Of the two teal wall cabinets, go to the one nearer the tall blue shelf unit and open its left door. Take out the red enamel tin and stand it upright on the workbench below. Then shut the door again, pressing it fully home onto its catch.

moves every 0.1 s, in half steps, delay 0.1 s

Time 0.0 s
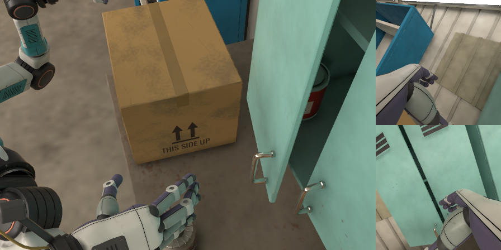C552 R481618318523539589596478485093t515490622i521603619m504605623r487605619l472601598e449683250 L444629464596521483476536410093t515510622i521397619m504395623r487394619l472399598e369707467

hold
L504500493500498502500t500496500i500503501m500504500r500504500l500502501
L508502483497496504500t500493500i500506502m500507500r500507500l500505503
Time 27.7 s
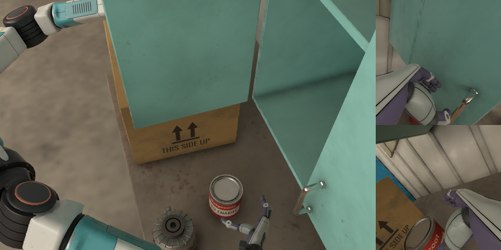C552 R530771377452527583587500550093t515476615i521618611m504619615r488620611l471614589e492696303 L471672423491554416400499510049t515484622i521421623m504421623r488420619l473419607e374672476

R507484487 L531484500508466500500
R503492495 L533484499506466499500
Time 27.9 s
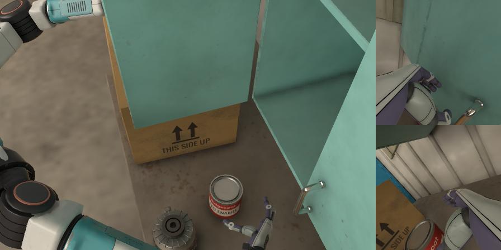C552 R531768375452527583586500550093t515476615i521618611m504619615r488620611l471614589e492693301 L474670423502557418400499497050t515485622i521420623m504420623r488419619l473418606e372668476

L533484499504466499500
L529484498502470498500
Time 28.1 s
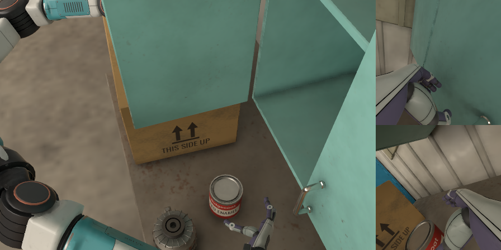C552 R531768374452526583586500550093t515476615i521618611m504619615r488620611l471614589e492693300 L479668423513558420401499484050t515485622i521420623m504420623r488419619l473418606e371663477

L525486497500474498500
L519492498500482500500
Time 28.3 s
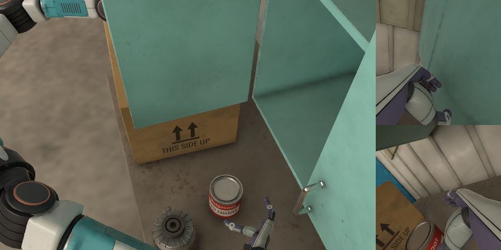C552 R531768374452526583586500550093t515476615i521618611m504619615r488620611l471614589e492693300 L482667423521559422404500473050t515485622i521420623m504420623r488419619l473418606e371659476

L510494500500490500500e503478496
L504496501e500486498
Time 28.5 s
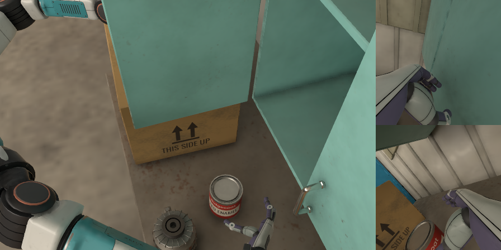C552 R531768374452526583586500550093t515476615i521618611m504619615r488620611l471614589e493693300 L484666422526559423405500468050t515485622i521420623m504420623r488419619l473418606e371655476

L500498500500498498500
hold
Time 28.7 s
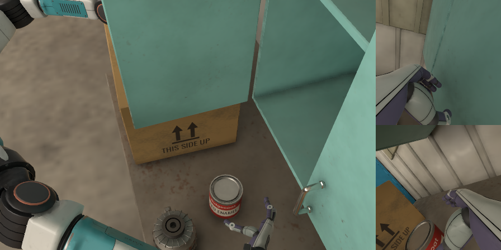C552 R531768374452526583586500550093t515476615i521618611m504619615r488620611l471614589e492693300 L485666423527559424406500467050t515485622i521420623m504420623r488419619l473418606e371654476

hold
L501500494
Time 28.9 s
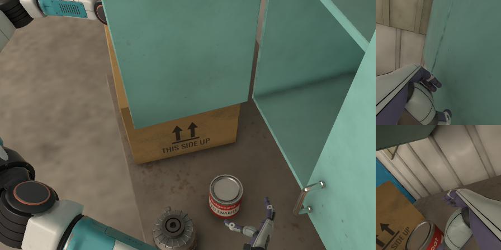C552 R531768374452526583586500550093t515476615i521618611m504619615r488620611l471614589e492693300 L485666423528559424406501466050t515485622i521420623m504420623r488419619l473418606e371654476

L502500488
L504498478500498502500
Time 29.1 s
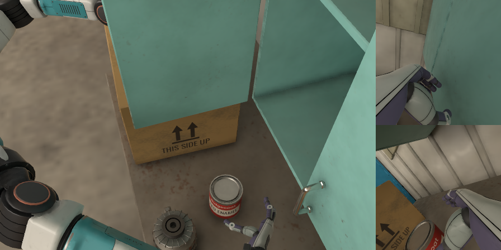C552 R531768374452526583586500550093t515476615i521618611m504619615r488620611l471614589e492693300 L485666422528559424406500466050t515485622i521420623m504420623r488419619l473418606e371653476

L509498467
L514500452502492500500
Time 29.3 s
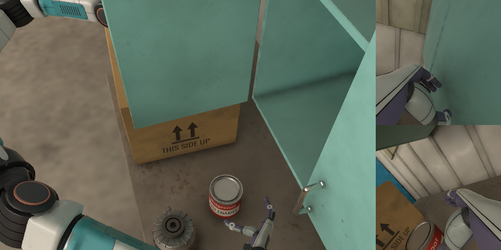C552 R531768375452526583586500550093t515476615i521618611m504619615r488620611l471614589e492693300 L486666419528559424406500465050t515485622i521420623m504420623r488419619l473418606e372652475

L518500442502486500500
L525498429502482500500
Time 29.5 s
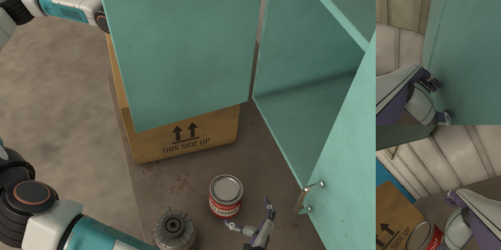C552 R531768375452527583586500550093t515476615i521618611m504619615r488620611l471614589e492693300 L487666414531559425408500462050t515485622i521420623m504420623r488419619l473418606e374649474

L530500422502478500500
L538500422500474500500
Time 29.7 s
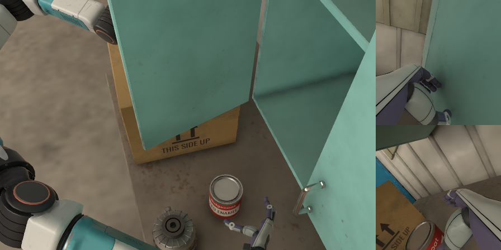C552 R531768375452526583586500550093t515476615i521618611m504619615r488620611l471614589e492693300 L491666407536560428411500455050t515485622i521420623m504420623r488419619l473418606e378644471

L547498428496472497500
L554498435495470495500e575502450
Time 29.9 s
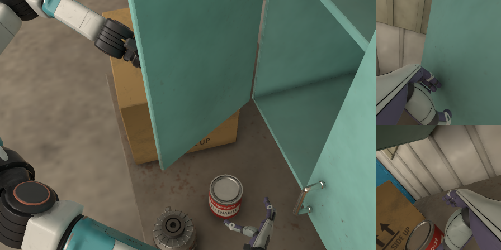C552 R531768374452526583586500550093t515476615i521618611m504619615r488620611l471614589e492693300 L495666398543560432415500447050t515485622i521420623m504420623r488419619l473418606e385640466

L559500443493470494500e576510446
L564500448491472492500e573514443
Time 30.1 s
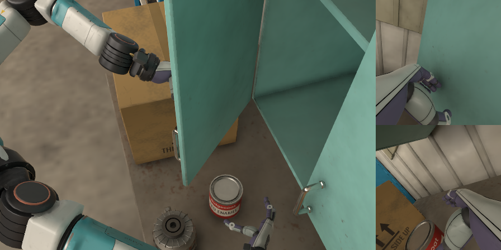C552 R531768375452526583586500550093t515476615i521618611m504619615r488620611l471614589e492693300 L502666392551558436422500437050t515485622i521420623m504420623r488419619l473418606e393640461

L564500454490474490500
L562502466490476490500
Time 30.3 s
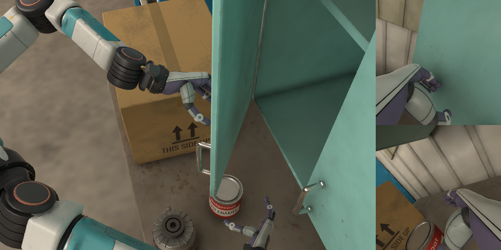C552 R531768374452526583586500550093t515476615i521618611m504619615r488620611l471614589e492693300 L509666386559554440429500430050t515485622i521420623m504420623r488419619l473418606e401642455

L558502475490478490500
L550502484490480490500e542522453
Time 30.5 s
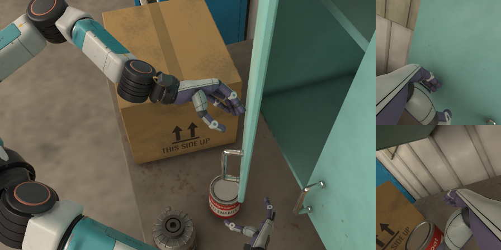C552 R531768374452526583586500550093t515476615i521618611m504619615r488620611l471614589e492693300 L517666383566549443435500424050t515485622i521420623m504420623r488419619l473418606e408645449

L545500489492482488500e533518460
L538500492494484489500e528520465
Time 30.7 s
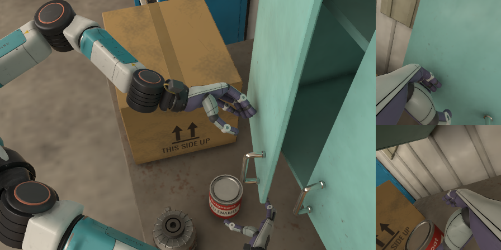C552 R531768374452526583586500550093t515476615i521618611m504619615r488620611l471614589e492693300 L522666382572544447441500419050t515485622i521420623m504420623r488419619l473418606e413647443

L534500493494488491500e525516466
L529500496495490493500e520522473
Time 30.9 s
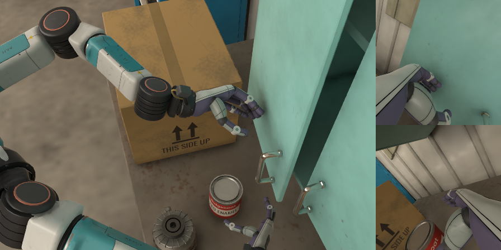C552 R531768374452526583586500550093t515476615i521618611m504619615r488620611l471614589e493693300 L527666381577540450445500416050t515485622i521420623m504420623r488419619l473418606e416650439

L525502499495490493500e517528479
L520500500495492493500e516530481
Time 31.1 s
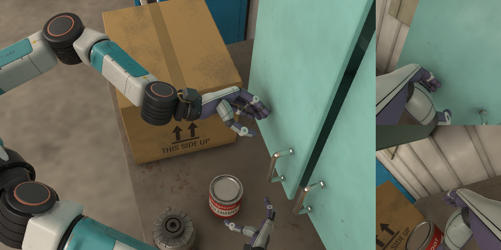C552 R531768374452526583586500550093t515476615i521618611m504619615r488620611l471614589e493693300 L530666381579538452448500414050t515485622i521420623m504420623r488419619l473418606e418652436

L518498500497494493500e514526482
L516500501499494496500
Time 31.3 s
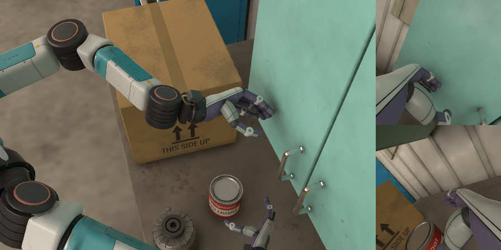C552 R531768374452526583586500550093t515476615i521618611m504619615r488620611l471614589e493693300 L533666381582535454451500413050t515485622i521420623m504420623r488419619l473418606e420655434

L514500503498496498500
L512500502498498498500
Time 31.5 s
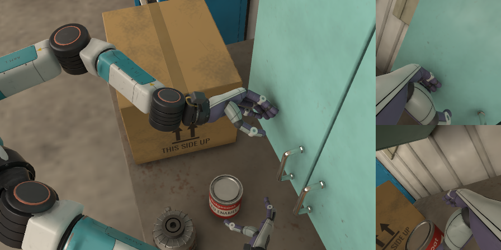C552 R531768374452526583586500550093t515476615i521618611m504619615r488620611l471614589e492693300 L535666381583534455453500412049t515485622i521421623m504420623r488419619l473418606e421657432

L512500502
Li500496500
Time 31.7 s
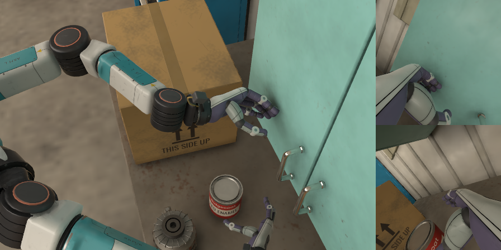C552 R531768374452527583586500550093t515476615i521618611m504619615r488620611l471614589e492693300 L535666381584533456453500412048t515485622i521424623m504420623r488419619l473418606e422657432

L510500500i501493500
Li501491500
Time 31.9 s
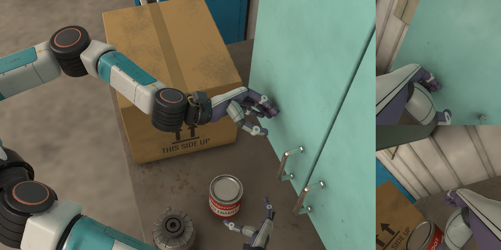C552 R531768374452527583586500550093t515476615i521618611m504619615r488620611l471614589e493693300 L536666381584532456453500412047t515485622i520426623m504421623r488419619l473418606e422658431

Li501489500m500499500
Li502488500
Li502487500m500498500
Li502486500
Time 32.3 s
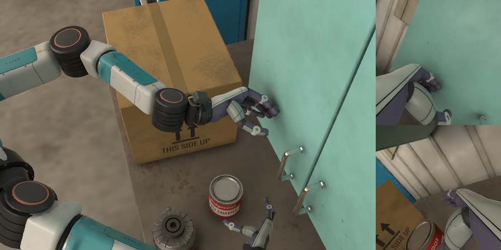C552 R531768374452527583586500550093t515476615i521618611m504619615r488620611l471614589e492693300 L536666381584532456453500412047t515485622i520426622m504420623r488419619l473418606e422658431

L502502498i502485500
L495500497i503484500
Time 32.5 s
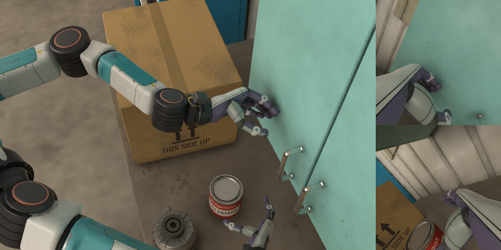C552 R531767374452526583586500550093t515476615i521618611m504619615r488620611l471614589e493693300 L536666381584532456453500412048t515485622i520425623m504420623r488419619l473418606e422658431

L480498496501502504500i502485499
L465496493503502507500t500502501i502485499m500498500r500498500l500498500
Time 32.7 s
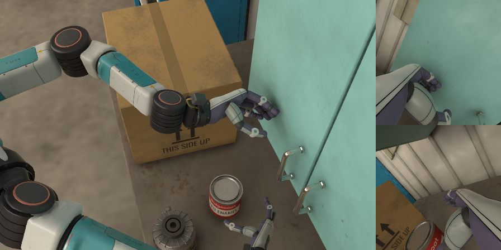C552 R531768374452526583586500550093t515476615i521618611m504619615r488620611l471614589e492693300 L534666380583533456453500412051t515485622i522419623m504419623r488419619l473418606e422658431

L444490485506502509500t500505500i501489498m500496500r500495500l500495499e485476522
L429486477508502512500i499502500e483466521
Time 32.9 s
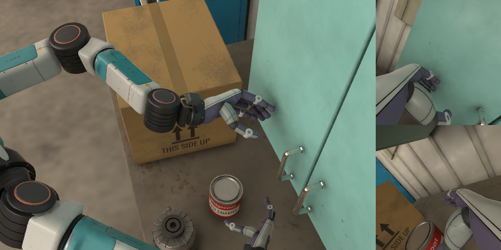C552 R531768374452526583586500550093t515476615i521618611m504619615r488620611l471614589e492693300 L530666379582536456453500412058t515486622i523408622m504418623r488418619l473417606e421657433

L429484475508500512500t500503500i498508501e484464517
L437486479506500511500e487468512
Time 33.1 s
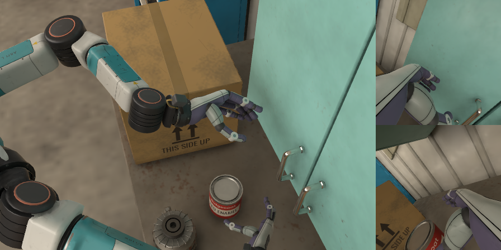C552 R531768374452526583586500550093t515476615i521618611m504619615r488620611l471614589e493693300 L522664377580541457452500412062t515489622i522408622m504416623r488415619l473414605e419653436

R500500500 L454490487504500509500
L471492492503502507500
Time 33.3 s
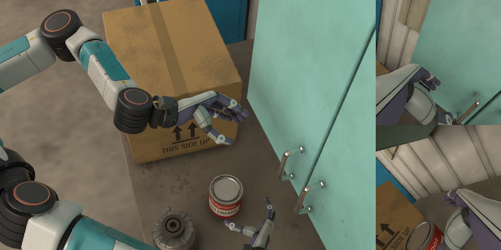C552 R531768374452526583586500550093t515476615i521618611m504619615r488620611l471614589e492693300 L516663375579545458452500412060t515490622i521414623m504415623r488415619l472413605e418650437

L485496495
hold
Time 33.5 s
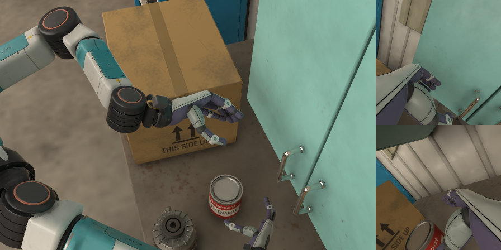C552 R531768374452526583586500550093t515476615i521618611m504619615r488620611l471614589e493693300 L513663374578546457452500412060t515490622i521415623m504415623r488414619l472413605e417648438

hold
hold
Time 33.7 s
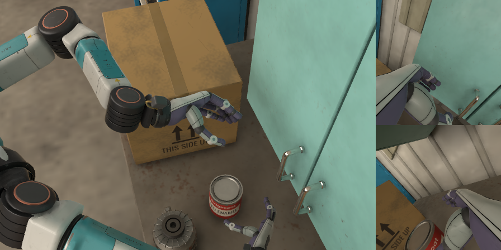C552 R531768374452526583586500550093t515476615i521618611m504619615r488620611l471614589e493693300 L513663374578547457452500412060t515490622i521415623m504415623r488414619l472413605e417648438

hold
hold
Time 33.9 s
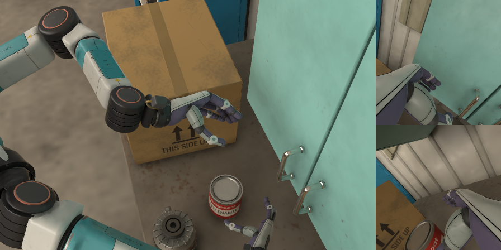C552 R531768374452526583586500550093t515476615i521618611m504619615r488620611l471614589e492693300 L513663374577547457452500412060t515490622i521415623m504415623r488414619l472413605e417648438

hold
hold
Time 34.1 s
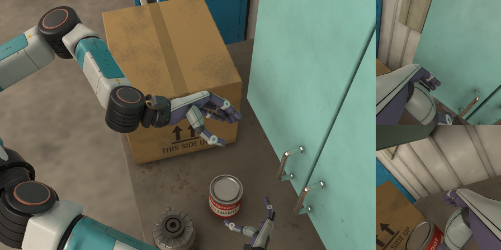C552 R531768374452526583586500550093t515476615i521618611m504619615r488620611l471614589e492693300 L513663374577547457452500412060t515490622i521415623m504415623r488414619l472413605e417648438

hold
hold
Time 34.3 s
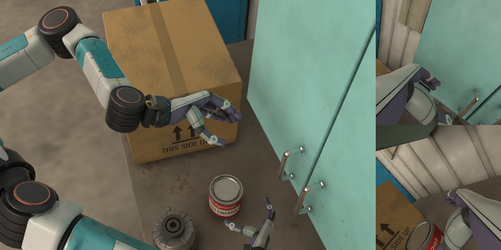C552 R531768374452526583586500550093t515476615i521618611m504619615r488620611l471614589e492693300 L513663374577547457452500412060t515490622i521415623m504415623r488414619l472413605e417648438

done
